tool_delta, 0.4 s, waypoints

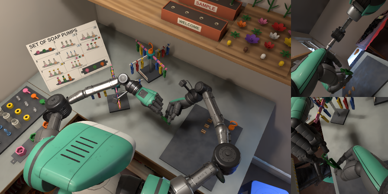R 103 1000 576, -47 48 -74, -45 59 67, 2, tips 16 35 124, 16 59 126, 7 45 63, -10 43 56, -22 42 51. L 57 953 586, 62 74 -26, -46 61 64, 9, tips 15 -29 125, 15 -64 125, 7 -43 74, -10 -40 66, -22 -39 59. Base. Camera 1181, 0 82 58, 100 0 0

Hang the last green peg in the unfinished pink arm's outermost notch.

R500500500500500500498t501511496i502487495m500500500r500500500l501499501 L500500500500500500495t500494500i501505500m500500500r500500500l500500500 B500500500
